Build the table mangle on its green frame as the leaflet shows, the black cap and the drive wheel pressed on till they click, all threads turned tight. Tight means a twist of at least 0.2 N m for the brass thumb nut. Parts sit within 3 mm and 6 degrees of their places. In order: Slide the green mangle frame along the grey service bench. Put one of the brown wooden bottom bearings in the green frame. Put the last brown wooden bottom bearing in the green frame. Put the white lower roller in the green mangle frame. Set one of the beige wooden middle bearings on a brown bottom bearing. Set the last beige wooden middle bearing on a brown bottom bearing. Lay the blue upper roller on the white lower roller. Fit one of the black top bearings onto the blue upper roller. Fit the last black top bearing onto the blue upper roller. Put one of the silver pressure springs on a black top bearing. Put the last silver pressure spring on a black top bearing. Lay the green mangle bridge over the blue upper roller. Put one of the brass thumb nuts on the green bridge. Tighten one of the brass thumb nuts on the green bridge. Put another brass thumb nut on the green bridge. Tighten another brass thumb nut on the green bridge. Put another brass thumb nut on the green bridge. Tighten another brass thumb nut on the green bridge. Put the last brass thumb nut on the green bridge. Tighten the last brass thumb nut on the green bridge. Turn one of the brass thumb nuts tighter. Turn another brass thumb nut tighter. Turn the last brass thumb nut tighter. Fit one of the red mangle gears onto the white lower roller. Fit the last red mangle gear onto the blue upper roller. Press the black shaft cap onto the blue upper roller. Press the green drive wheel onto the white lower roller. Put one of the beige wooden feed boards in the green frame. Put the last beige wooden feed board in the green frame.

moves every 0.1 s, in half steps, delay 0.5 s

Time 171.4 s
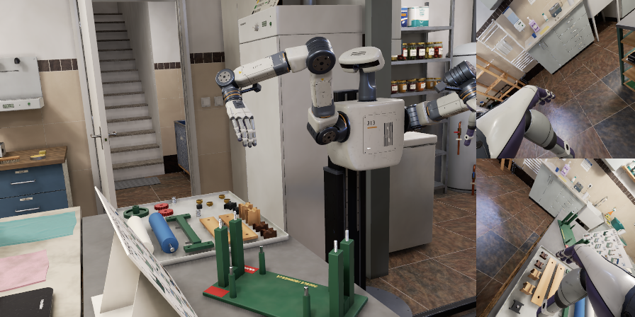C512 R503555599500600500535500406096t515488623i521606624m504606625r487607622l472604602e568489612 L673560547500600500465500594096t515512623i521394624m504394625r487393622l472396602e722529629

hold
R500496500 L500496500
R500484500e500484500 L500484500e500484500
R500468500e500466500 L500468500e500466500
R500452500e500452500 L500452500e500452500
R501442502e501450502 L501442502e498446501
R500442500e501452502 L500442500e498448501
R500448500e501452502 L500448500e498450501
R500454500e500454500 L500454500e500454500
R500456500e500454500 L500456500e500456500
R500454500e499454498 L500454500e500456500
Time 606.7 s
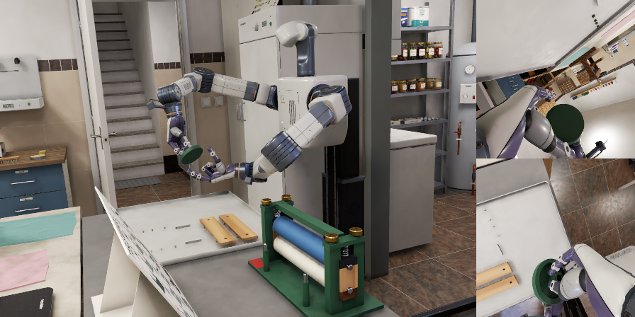C512 R448567632560564452450576541010t512535624i521555625m507565626r488554622l473556609e460505723 L460577631427432498568428488096t515512623i523394624m506394625r490460566l478461560e529559560

L485490502500500504500e489490504
L469480502500502507500e483484507
L464474502500502507500e483482507
L470474501
Rt507531486m497476488 L484482500
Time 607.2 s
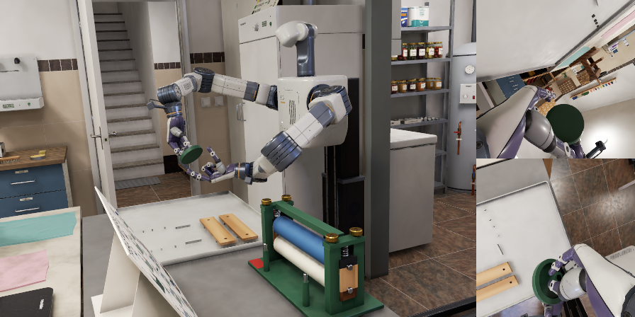C512 R448567632560564452450576541010t513535624i522555624m509565625r488554622l473556609e460505723 L460577631427432498568428488096t515512623i523394624m506394625r490460566l478461560e529559560

hold
Rm499478489
Rt499526488i499487495m506483492r500499500l500499500
Rt494522490i499484494 Lt500490502i500505501m500505500
Rt492522490m505481490
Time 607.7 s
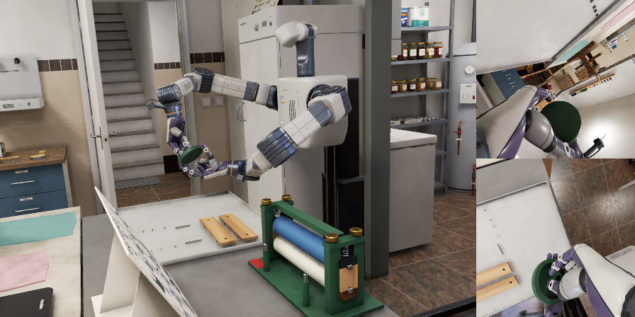C512 R448567632560564452450576541010t515534624i522555624m508564625r488554622l473556609e460505723 L453572631430429499571431487096t515512623i523394624m506394625r490460566l478461560e526556561

Rt497522488i499485493m500492498r500499500l500499500 Lt500493502i500505501
R503502501t499521488i499483492m499502504r500498500l500499500 Lt500501500i501497499m500505500
Rt495490504i501501501m498512508 Lm500505500
Rt495493505i503497501m499505506l500499500 Lm500505500
Rt496494504m499502504 Lm500505500
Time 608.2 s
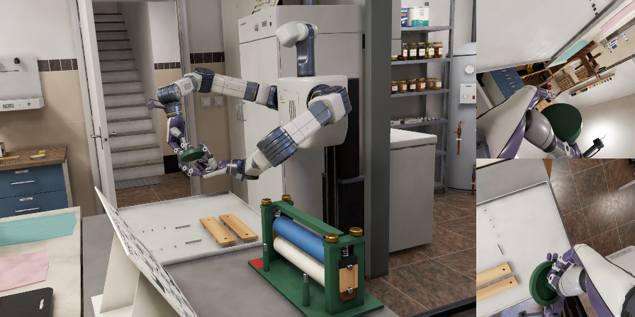C512 R448566632560564452450577540000t521547621i520555625m505550620r488553622l473555609e460505723 L453572631430429499571430487096t516508624i523398625m506397625r490460566l478461560e526555561

Rt498501501i501494500m500497501 Lm500505500
Rt501511496i500492497m500497498 Lm500505500
Rt503524490i499485494m501494497 Lm500505500
Rt504530485i499483492m501492496 Lm500505500
Rt503523489i499486494m500494497 Lm500505500
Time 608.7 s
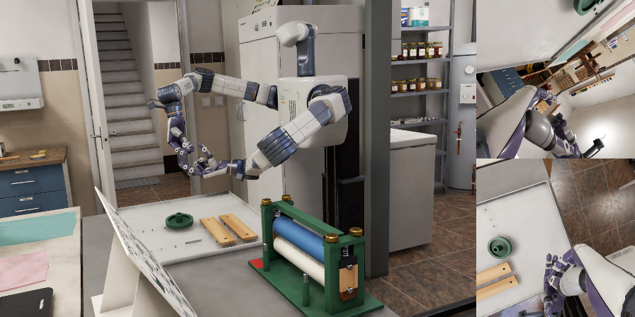C512 R449566632560564452450577540000t516542624i520556626m504553625r488551622l473553609e460505723 L453572631430429499571430487090t516506624i524400626m506404625r490460566l478461560e526555561

Rt502513494i501490496m500497498 Lm500505500
Rt501503498i503495498m500499499 Lm500505500
Rt500499499i500498499m500501500 Lm500505500
Lm500505500
Lm500505500
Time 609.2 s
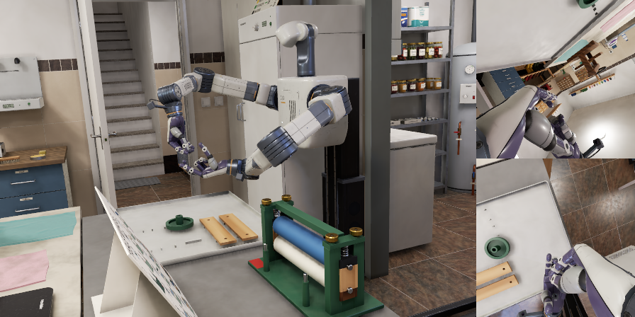C512 R449566632560564452450577541000t514546623i518554626m505550625r488551622l473553609e460505723 L453572631430429499571430487086t516506624i524399626m506412625r490460566l478461560e526555561

Lm500505500
Rm500499500 Lm500505500
Lm500505500
Rt500502500 Lm500505500
Lm500505500
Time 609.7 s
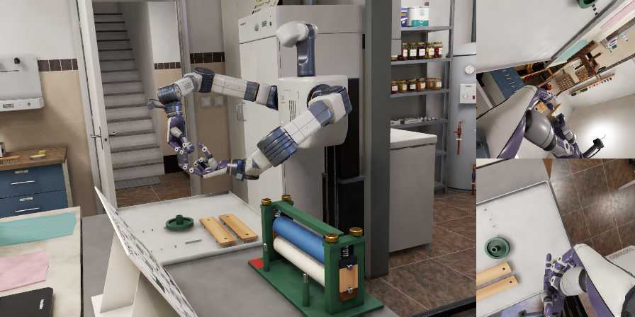C512 R449566632560564452450577541000t514544623i522553626m504551625r488551622l473553609e460505723 L453572631430429499571430487082t516506624i524399626m506419625r490460566l478461560e526555561

Lm500505500
Lm500505500
Ri500497499 Lm500505500
Lm500505500
Lm500505500
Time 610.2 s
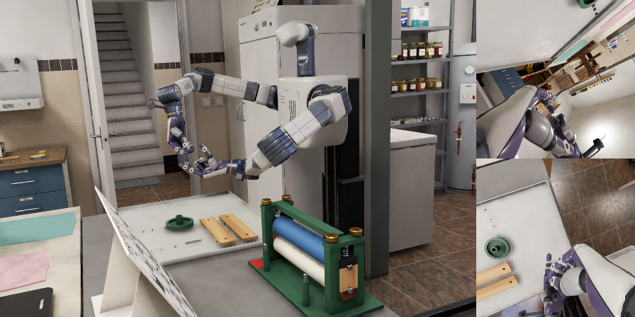C512 R449566632560564452450577540000t514544623i522553626m504550625r488551622l473553609e460505723 L453572631430429499571430487078t516506624i524399626m506427625r490460566l478461560e526555561

Lm500505500
Lm500505500
Lm500505500
Lm500505500
Lm500506500
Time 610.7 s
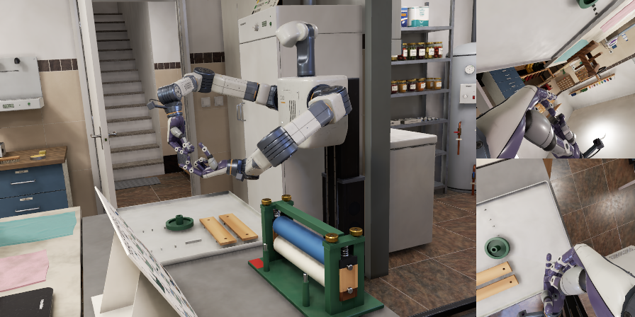C512 R449566632560564452450577540000t514544623i522553626m504550625r488551622l473553609e460505723 L453572631430429499571430487075t516506624i524399626m506435625r490460566l478461560e526555561

Lm500506500
Lm500506499
Ri499497499 Lt500492502i500501501m500503498l500500499
Rt501503499 Lt499498500i500499499m500501499l501500500
Lt499496500i500502500m500501500
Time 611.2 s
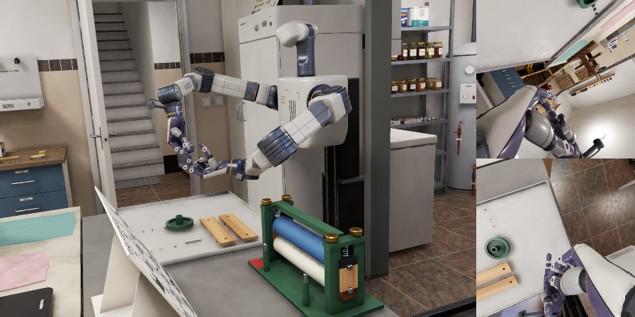C512 R449566632560564452450577540000t514544623i522553626m504550625r488551622l473553609e460505723 L453572631430429499571430487071t516507624i524398626m506442626r490460566l478461560e526555561

Li500504500m500500501
Rt500503499 Lt500497499i500505500
Lt500497500i500504500
Lt500496500i500504500
Lt500495500i500504500
Li500504500
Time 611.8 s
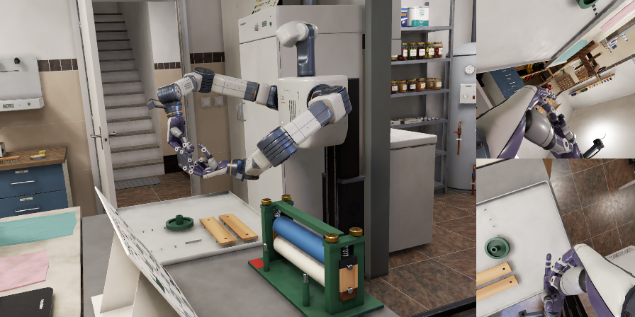C512 R449566632560564452450577541000t515544623i522553626m504550625r488551622l473553609e460505723 L453572631430429499571430487065t515503625i524399625m506447625r490460566l479461560e526555561

Lt500496500i500504500
Lt500495500i500504500
Lt500494500i500504500
Lt500494500i500504500
Lt500494500i500504500
Lt500494500i500504500
Lt500494500i500504500
Lt500494500i500504500
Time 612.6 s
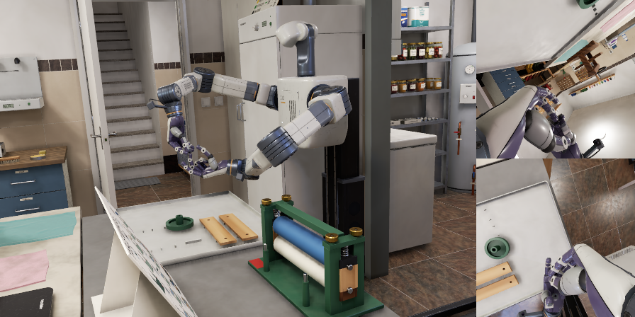C512 R449566632560564452450577541000t515544623i522553626m504549624r488551622l473553609e460505723 L453572631430429499571430487049t515493625i524411626m506447626r490460566l479461560e526555561

Lt500494500i500505500
Lt500494500i500505500
Lt500494500i500505500
Lt500494500i500505500
Lt500494500i500505500
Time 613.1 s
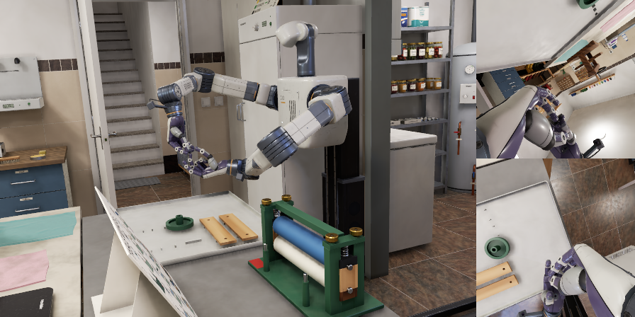C512 R449566632560564452450577541000t515544623i522553626m504549624r488551622l473553609e460505723 L453572631430429499571430487037t515484625i524417626m506447626r490460566l479461560e526555561

Rt500502499 Lt500494500i500506500
Lt500494500i500506500
Lt500495500i500506500
Lt500495500i500506500
Lt500495500i500506500
